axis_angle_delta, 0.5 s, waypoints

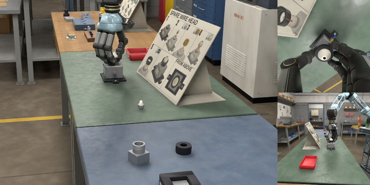R 717 82 972, 0 0 -100, -94 -34 0, 52, tips 0 -37 176, 30 27 177, 0 39 179, -30 25 176. Camera -142 -1503 1436, 50 80 -32, 85 -52 1

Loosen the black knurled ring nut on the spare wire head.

position: -0.1 -0.1 -0.1; rotation: 0.00 0.00 -1.00 32.9; gripper: 6.6; thumb: 0.0 -0.9 0.0; index: 0.0 1.3 0.1; middle: 0.0 0.8 -0.1; ring: 0.0 1.4 0.1
